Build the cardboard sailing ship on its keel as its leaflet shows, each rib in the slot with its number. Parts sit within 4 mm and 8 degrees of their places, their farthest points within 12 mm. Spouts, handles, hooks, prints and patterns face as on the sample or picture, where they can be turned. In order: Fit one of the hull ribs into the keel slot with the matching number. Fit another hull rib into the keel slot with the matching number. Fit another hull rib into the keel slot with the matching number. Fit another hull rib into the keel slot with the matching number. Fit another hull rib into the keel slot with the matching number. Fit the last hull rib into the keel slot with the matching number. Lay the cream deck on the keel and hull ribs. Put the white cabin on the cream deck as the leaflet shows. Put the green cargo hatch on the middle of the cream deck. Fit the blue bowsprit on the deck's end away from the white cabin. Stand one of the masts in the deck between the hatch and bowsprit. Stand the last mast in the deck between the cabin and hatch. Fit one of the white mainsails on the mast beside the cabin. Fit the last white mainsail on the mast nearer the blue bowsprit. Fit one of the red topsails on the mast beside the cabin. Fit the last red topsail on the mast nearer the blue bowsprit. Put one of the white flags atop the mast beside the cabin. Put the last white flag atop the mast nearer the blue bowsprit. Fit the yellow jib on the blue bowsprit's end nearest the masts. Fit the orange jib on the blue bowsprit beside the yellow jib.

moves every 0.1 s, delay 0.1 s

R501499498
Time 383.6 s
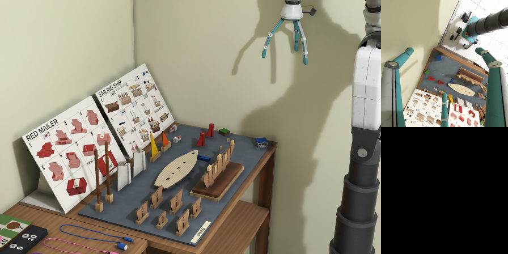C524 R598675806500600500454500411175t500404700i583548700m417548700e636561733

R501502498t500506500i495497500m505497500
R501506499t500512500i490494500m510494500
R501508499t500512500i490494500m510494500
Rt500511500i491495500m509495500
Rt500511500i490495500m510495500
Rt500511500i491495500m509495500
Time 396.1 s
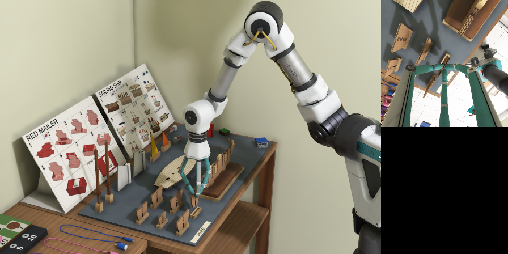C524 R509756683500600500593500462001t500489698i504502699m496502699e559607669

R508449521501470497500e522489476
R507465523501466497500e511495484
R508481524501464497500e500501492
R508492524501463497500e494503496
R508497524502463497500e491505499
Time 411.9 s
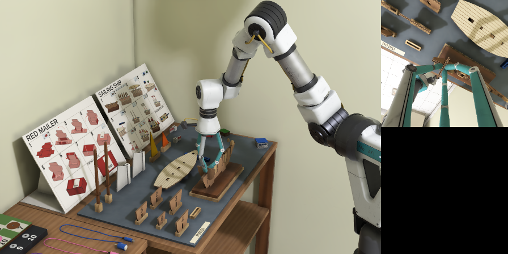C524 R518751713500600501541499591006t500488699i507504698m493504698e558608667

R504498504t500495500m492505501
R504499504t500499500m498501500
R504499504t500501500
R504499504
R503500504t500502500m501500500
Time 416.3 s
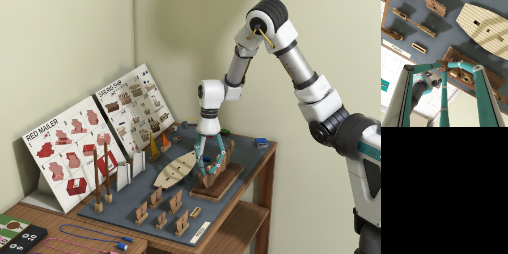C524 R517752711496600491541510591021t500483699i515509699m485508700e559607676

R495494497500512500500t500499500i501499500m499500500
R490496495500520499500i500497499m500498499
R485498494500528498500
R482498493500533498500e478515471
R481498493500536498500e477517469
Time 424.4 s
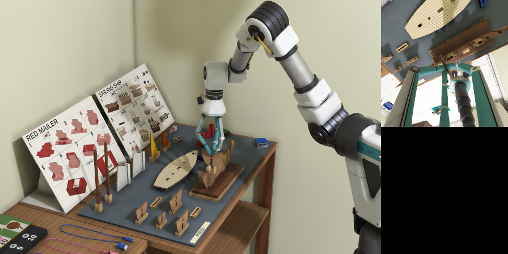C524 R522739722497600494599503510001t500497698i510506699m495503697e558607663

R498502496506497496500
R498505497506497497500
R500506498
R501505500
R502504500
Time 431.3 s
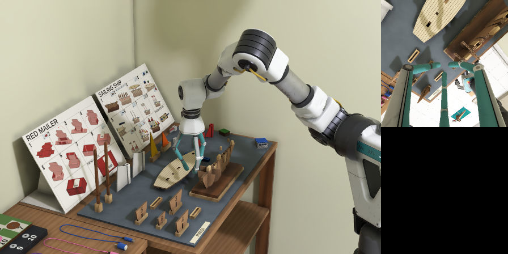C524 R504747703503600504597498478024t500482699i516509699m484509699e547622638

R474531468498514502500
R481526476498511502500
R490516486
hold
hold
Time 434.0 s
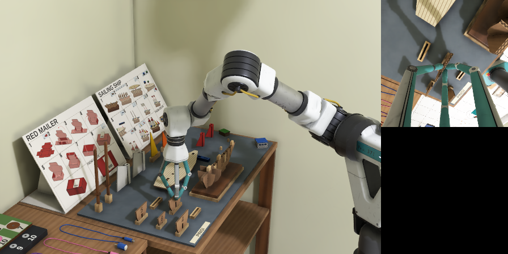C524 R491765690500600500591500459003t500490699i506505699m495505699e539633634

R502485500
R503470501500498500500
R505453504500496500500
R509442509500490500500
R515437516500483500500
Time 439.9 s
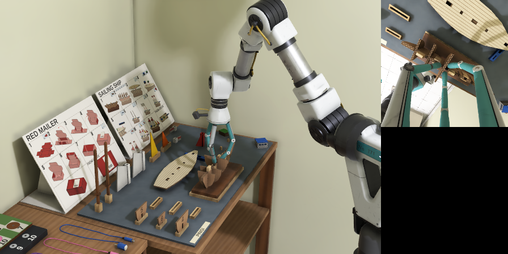C524 R527752734498600494540506591021t500483699i514509699m486509699e561608688

R502497499
R502495499
R502489499m499500500
R501484499
R501482498499500501500
R500483496498501501500e500498494
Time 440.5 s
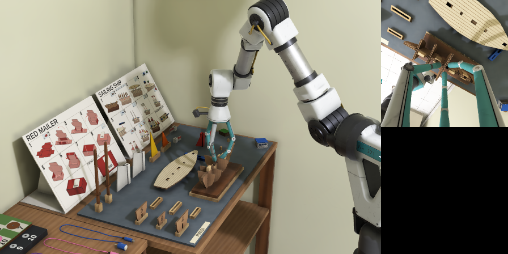C524 R527749734498600494540506591021t500483699i515509699m485509700e562607686

R499488494497501502500e497501496
R498493493496501501500e493503497
R498498493e490506499
R499502496498500501500e489507500
R501506498
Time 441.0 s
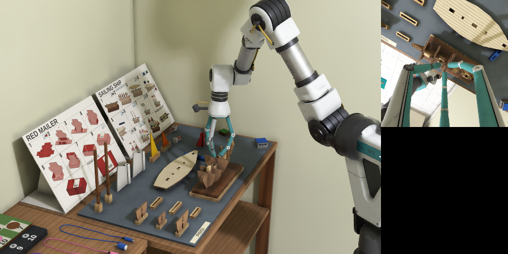C524 R526745732496600491541510591022t500483699i515509699m485509700e562606683

R502509499
R502510500
R501511500
R501513500
R501514500
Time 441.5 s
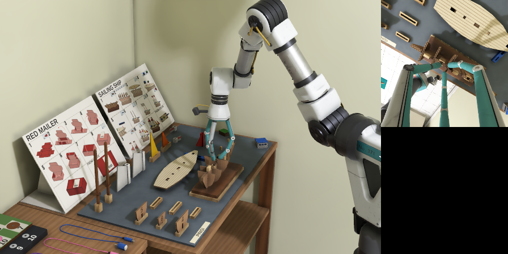C524 R526749731496599490540511591021t500483699i515509699m485508699e560607684

R501513499i501500501
R501512499
hold
Rm501501501
R501506499
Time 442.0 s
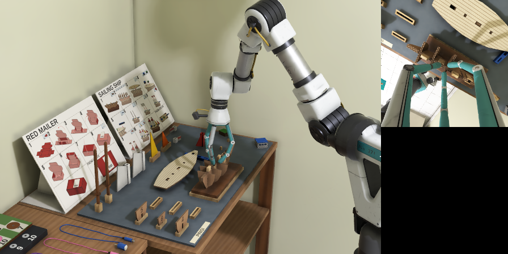C524 R526752732495599491541511591021t500483699i514508699m485508699e559609687

Rm501502502
Ri502502502
hold
R501501499i502503502m500503502
R501492499
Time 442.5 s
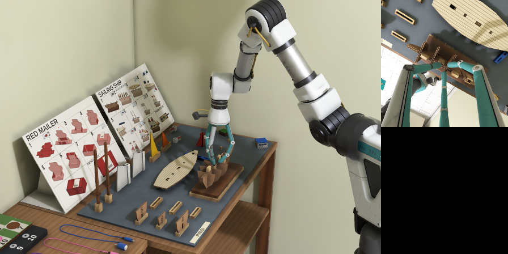C524 R526752732495599491541510591020t500483699i515508699m485508699e559609687

R501484499t500498501i503503502m499504502
R501478500i503503501
R501478497500504500500t500499500i500500499m499499499
R499485491500509500500i499499499
R496493483500517499500e489503476
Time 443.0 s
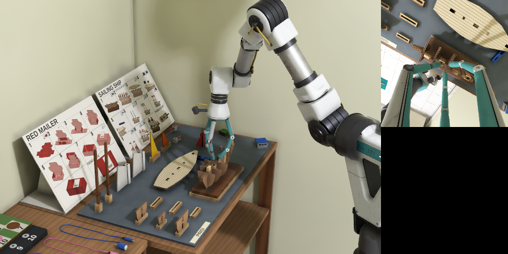C524 R526747731495599490542511590025t500482700i517511700m484510700e561607683

R492497475500524499500
R490498469500530498500
R489498465499534498500
R489498465499536498500
R488499464499536498500
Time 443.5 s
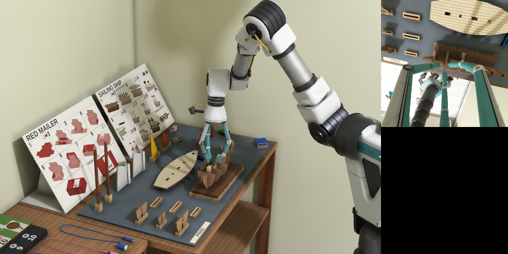C524 R522746720494600492572510568024t500482699i516510700m484509700e557608669

R488499464500536498500
R488499464500536498500
R488499464500536498500
R488499464499536498500
R487499465499536499500
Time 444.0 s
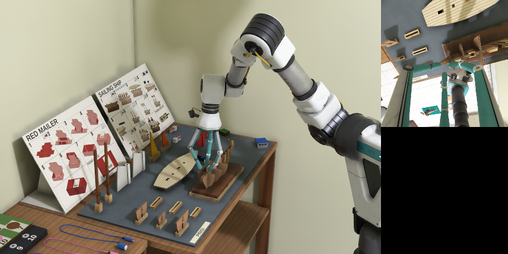C524 R516746706494600495597507524024t500482699i516510700m484509700e554612649

R487499464499536499500
R488499465499536498500
R488499464499536498500
R488499464499536498500
R488499464500536498500
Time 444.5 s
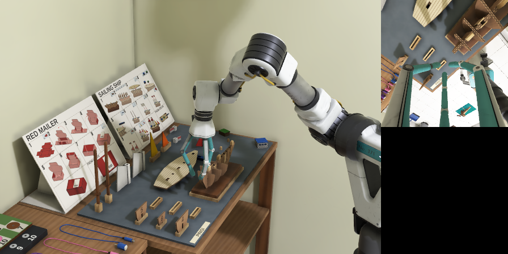C524 R510746692494600497596505474024t500482699i516510700m484509700e553620629

R487498465500536498500
R487498464500536498500
R487499464499536498500
R488499464499536498500
R487499465499537498500e505521475
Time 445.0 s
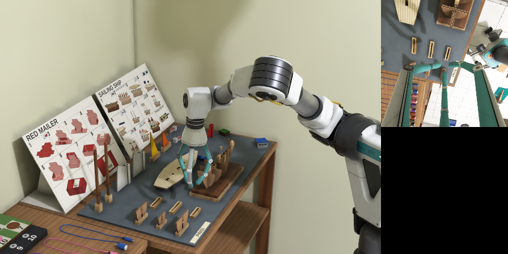C524 R504746678497600499572502430024t500482699i516510700m484509700e556630612

R488501465499537498500e506512484
R487508465499536499500e504503494
R488520466499535498500e498503499
R489528469500531499500e493510498
R491530475500526499500
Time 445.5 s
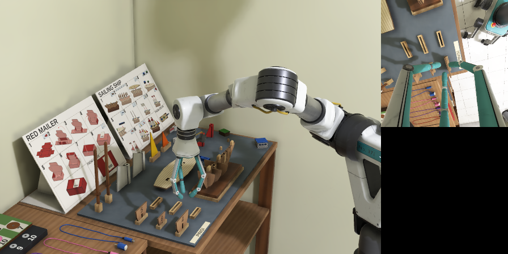C524 R499749664499600500529500404024t500482699i516510700m484509700e559635605

R494523483500518499500
hold
hold
R501500499
hold
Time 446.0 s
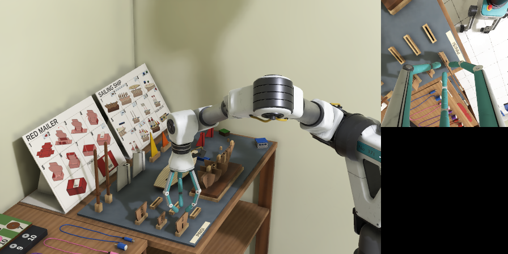C524 R497757658500600500510500400024t500482699i516510700m484509700e557640603

hold
R502505498500500501500
R502512497
R502517497
R502518499t500502501i497498500m503498500
R502516500t500503499i495497498m505497498
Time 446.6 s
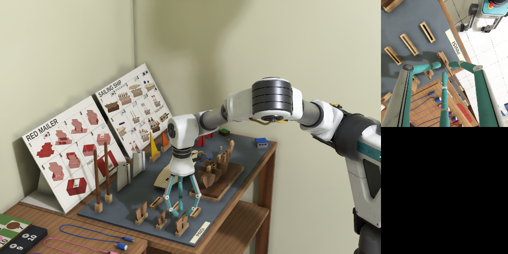C524 R497761658500600500510500400024t500482699i516510700m484509700e556641603

R502512500t500508497i489493496m510494496
Rt500504500i496498500m503498500
Ri499499502
Rt500501502i504502502m495503502
Rt500504500
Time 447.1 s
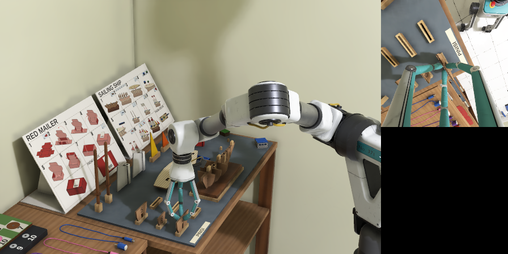C524 R497765658500600500510500400011t500488699i510506700m490506699e554644603

R501499500t500505500
Rt500505500
Rt500505500
Rt500501500i498499499m501500500
Rt500506497i490494496m509495497
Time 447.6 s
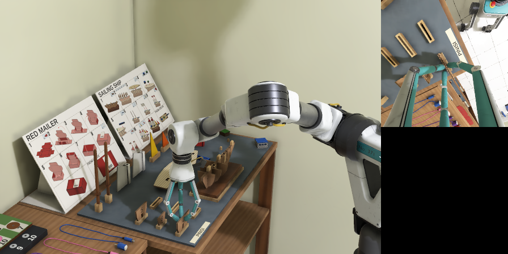C524 R497765658500600500510500400011t500495700i513507700m486508699e554644603

Rt500511495i483490493m516491494
Rt500514494i480489492m518490492
R501497499i482488492m513492494
R502488499
R502475500500499500500
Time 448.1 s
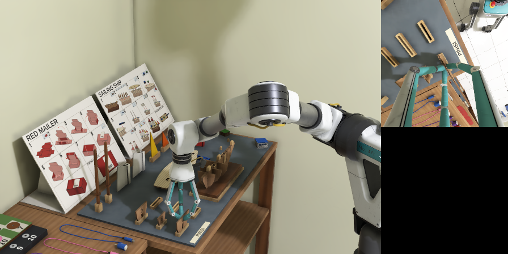C524 R497765658500600500510500400001t500497698i509506699m495504697e554644603

R504457505500497500500e512471511
R507443513500493500500m512493495e516457521
R512438524500488500500e517452527
R516440536500482500500e514456531
R521450547500476500500e508460536
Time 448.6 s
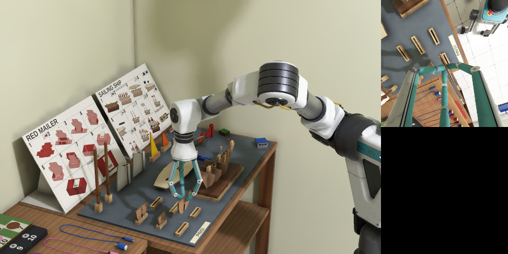C524 R499747662499600500519500402001t500497698i509506699m495503697e560632607

R524461556500471500500e503463542
R527476563501467500500e497466550
R528488567501465500500e492473551
R529495568501464500500e489476556
R529498569501464500500e490478561
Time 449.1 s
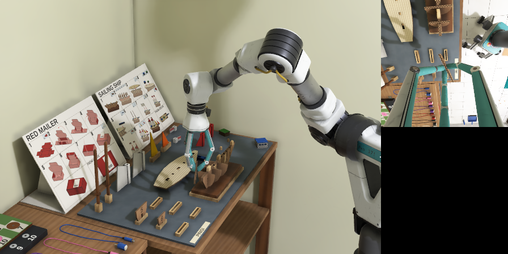C524 R508734686499600499558500418001t500497698i509506699m495503697e563616624

R530499569501464500500e494477567
R530499569501463500500e498479571
R530499569501463500500e501483572
R529500569501463500500e496492562
R530500569501463500500e488501551
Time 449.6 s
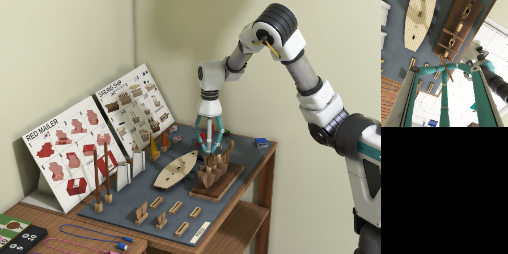C524 R520734714499600499590501457001t500497698i509506699m495503697e562606651

R529500568501464500500e481509541
R527499562501467500500e479512536
R524499555501471500500e480513531
R518500539501479500500e485511525
R511503523501487500500
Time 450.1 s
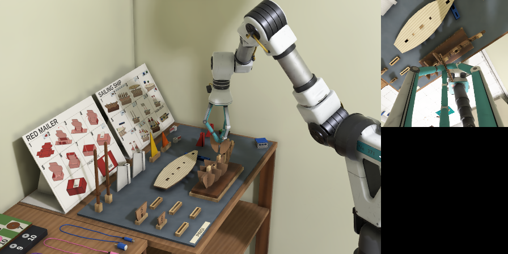C524 R530735740499600499600501502001t500497698i509506699m495503697e558607669

R506510510501493500500
R503514503
R502512500501499500500
R502507499
hold
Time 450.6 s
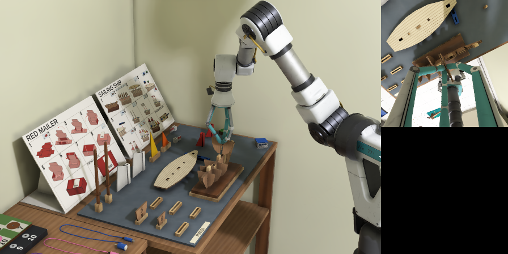C524 R532739744499600499599501510001t500497698i509506699m495503697e555609674

hold
hold
R501499500
R500499499502498500500
R499499498504495498500
R499500497506493497500
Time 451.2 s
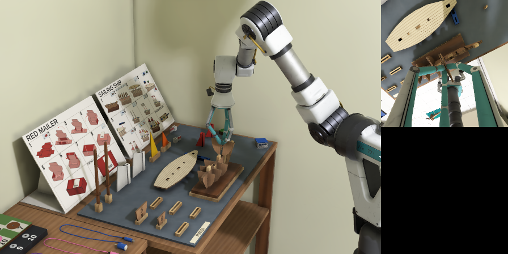C524 R532740744500600501599500511001t500497698i509506699m495503697e555609674

R499502498506493497500
R500504498504495498500
R501504499
R501504499501499500500
R501504500
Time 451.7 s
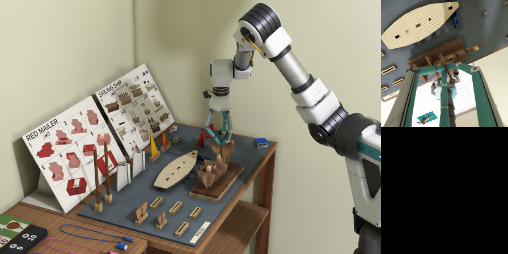C524 R531741744503600507598496518001t500497698i509506699m495503697e554610670

R501505500
R502507500
R502510499
R502514499
R502518499
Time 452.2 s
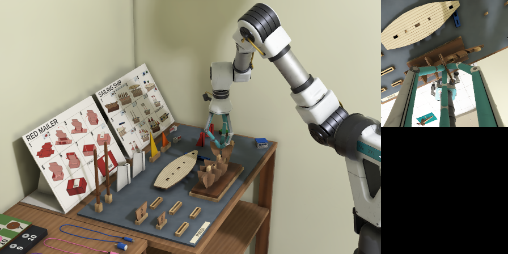C524 R531744744502600507598496519001t500497698i509506698m495503697e553611672

R501519500
R501517500
R501514499
R501510500
hold
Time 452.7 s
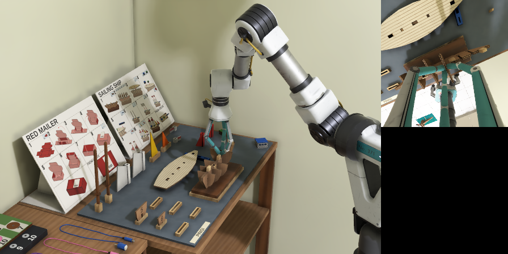C524 R531750744503600507598496519001t500497698i509506698m495503697e552612677

hold
Ri483487493
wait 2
Rt500506498i491494497m506496498
Rt500501500i500500499m500500501
Rt500499500i501500500m499501500
R502499500t500498500i501500500
R502499500t500498500i501500500m499501499
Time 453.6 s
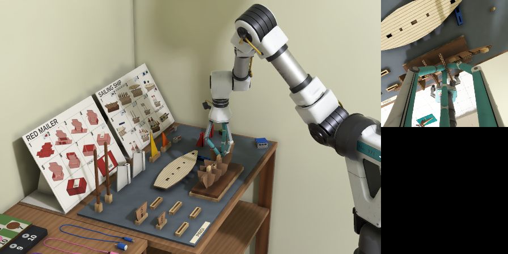C524 R531752744503600507598496518004t500496698i511508699m493504697e552612678

Rt500497500i502501500m498501500
Rt500489500i506503500m493504501
Rt500488501i505502500m492504502
Rt500492501i503501500
Ri499499501m498501502
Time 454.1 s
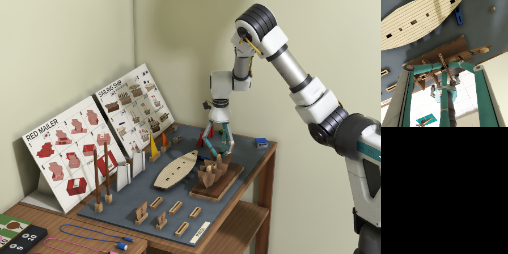C524 R531752744502600507598496518022t500484699i516510699m486508698e552612678

R501498499i499499500m500500501
R501496499i499499500
R501492499
R502486500
R502483501501501500500
R503482503501503500500
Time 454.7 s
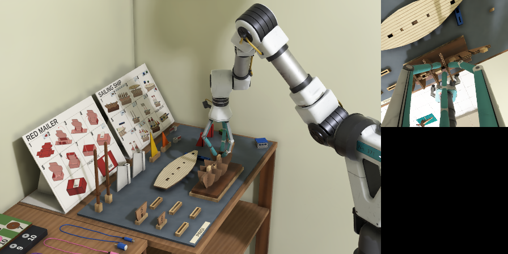C524 R531750744502600507598496519022t500483699i515509699m485509700e552612677

R504485505502505500500
R505490507502507499500
R506495508502507499500
R504500506
R503505502
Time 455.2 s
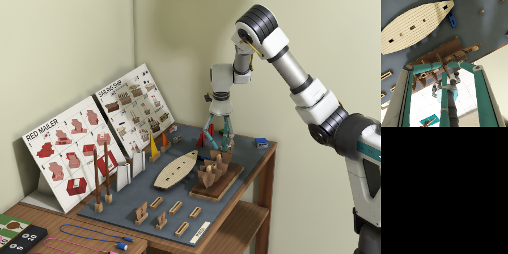C524 R532745746504599509599495512022t500483699i515509699m485509700e552612672

R502508500
R502510499
R501511500
R502512500
R501514500
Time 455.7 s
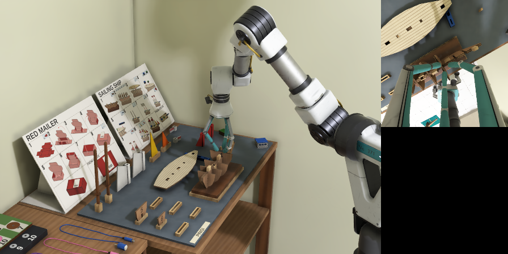C524 R533748747504599510599495510022t500483699i515509699m486509699e551613674

R501514500
R501513500
R502511500m499500501
Rt500500501
hold
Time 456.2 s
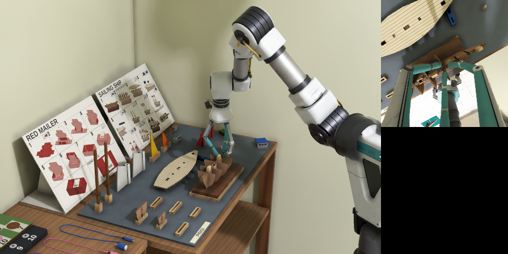C524 R533752747504599509599495510021t500483699i515509699m486509699e550614678

hold
Rt500499501m498500502
hold
R502504500
R502496500
R502487500t500498501i501500500m496500502
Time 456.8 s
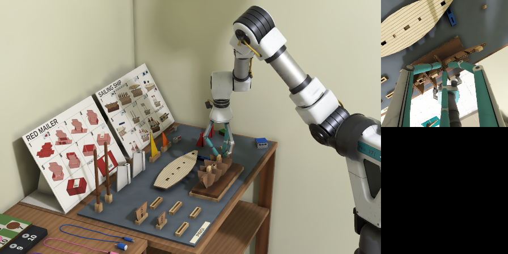C524 R533752747504599510599495510021t500483700i515509699m486509699e550614678

R501480500t500498500m496501501
R500476498500501500500m499501500e498499482
R494482490500505500500t500500499m501500499
R485489482500510501500
R473495469500518501500m501500499
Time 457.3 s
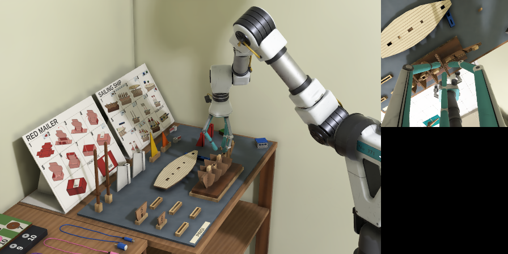C524 R531746746504599509600495507025t500481699i516509699m483509700e550613672

R463498459499525502500
R457499452499529502500
R453499448499531503500
R452499448499532503500
R452499447499532503500
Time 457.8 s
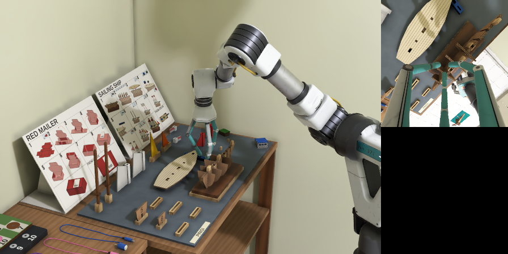C524 R515745729505600507596498471024t500481699i516509699m484509699e543621654

R452499447498533503500
R452499447498533503500
R453499447498533503500
R453499447498532502500
R453499447498532502500
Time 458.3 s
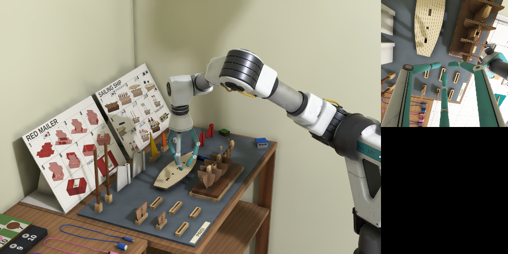C524 R495745707504600504573500432024t500481699i516509699m484509699e539633635

R452499447499532503500
R453502448499532503500
R454506448499532503500e492530483
R456517451498531503500
R460528456498528503500
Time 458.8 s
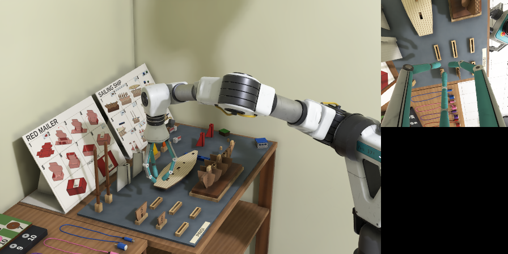C524 R474747686502600502537501407024t500481699i516509699m484509699e537645623

R468532464499522502500
R476529473499517502500
R487518483
hold
hold
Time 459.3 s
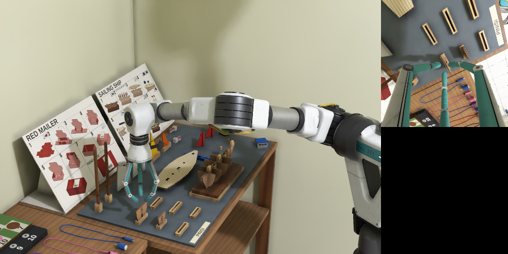C524 R463758674500600500511500401024t500481699i516509699m484509699e534657619

R501499499500501500500
R501499500
hold
hold
R502505500
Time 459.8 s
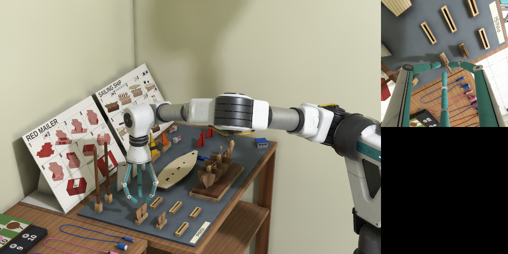C524 R462758674500600500510500400024t500481699i516509699m484509699e533657619

R502511499
R502516499
R501517499t500502500i498499500m502499500
R501515499t500502499i496498499m504498499
R501511500t500507498i491495497m509495497
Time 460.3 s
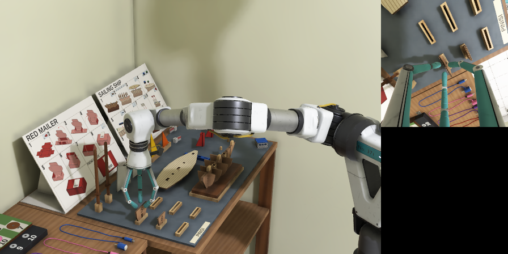C524 R462764673500600500510500400022t500483699i515508699m485509699e532660619

R502506500t500504500i497499500m503498500
Rt500502501i498499501m502499501
Rt500501502i499500502m501500502
Rt500503501i497498501m503498501
Rt500505500i496498500m504498500
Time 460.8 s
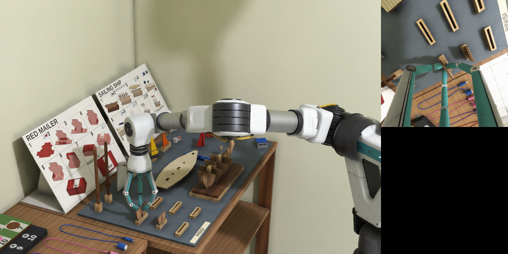C524 R463766674500600500510500400010t500488700i510506700m490506700e532662619

Rt500506500i499500500m505497500
Rt500506500m501500500
Rt500506499
Rt500504498i493496498m506497498
R501499499t500509495i486491494m513492494
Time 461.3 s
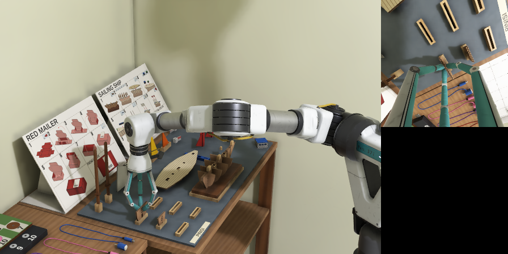C524 R463766674500600500510500400005t500494700i510507700m493504700e532661619

Rt500514494i480487491m519489491
R501497500t500515494i480487490m519490491
R501488500
R502477501t500513495
R505459503500498501500
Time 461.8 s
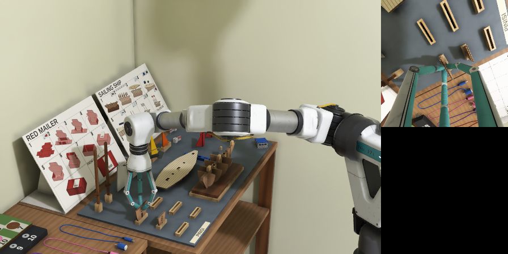C524 R462765673500600500510500400001t500495699i508506699m495502699e532661619

R510446508500495500500e509469506
R517439517500490500500e510463510
R525440526500486500500
R533448535500481500500
R539458541500477500500
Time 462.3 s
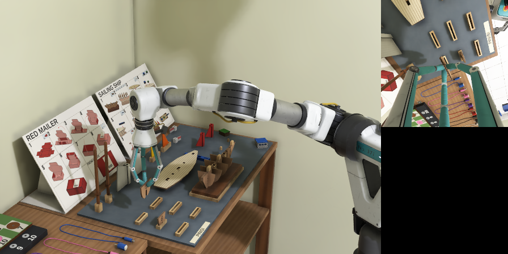C524 R468744679499600500521500402001t500495699i508506699m495502699e536649620

R544472547500474500500
R547485551500473499500e505469528
R548494553500472499500
R549497553501471500500
R550498553501470500500
